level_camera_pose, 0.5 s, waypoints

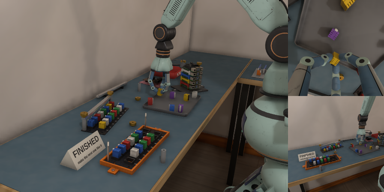R 90 419 1263, -1 100 0, -42 0 -91, 17, tips 0 -17 146, 14 8 146, -15 8 146. Base. Camera 465, 2 34 94, 100 -5 0
R523605566499600500458500409017t500500500i500500500m500500500 B500500500

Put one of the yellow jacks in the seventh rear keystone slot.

R519589547499600500458500409002t500506497i489494495m510495495
